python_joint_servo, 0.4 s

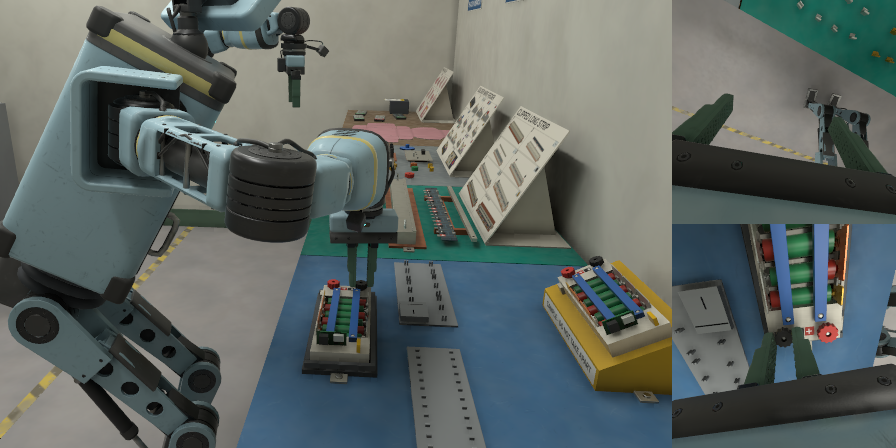R joints 113 63 -91 126 83 -86 160, 414 -275 851, 0 0 -100, -99 12 0, 19. L joints 34 107 16 115 114 -101 29, 365 446 1071, 0 0 -100, 0 -100 0, 110. Torso joints 373. Base. Camera 220 -1155 1257, 16 93 -32, 99 -16 2
right.servo_j([1.971, 1.094, -1.587, 2.191, 1.456, -1.508, 2.794])
right.gripper.move(0.019)
left.servo_j([0.597, 1.863, 0.280, 2.010, 1.996, -1.761, 0.510])
left.gripper.move(0.110)
torso.move(0.373)
base.move(0.000, 0.000, 0.000)

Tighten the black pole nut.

right.servo_j([1.983, 1.095, -1.601, 2.191, 1.459, -1.501, 2.103])
right.gripper.move(0.032)
left.servo_j([0.595, 1.861, 0.278, 2.011, 1.994, -1.760, 0.510])
torso.move(0.374)
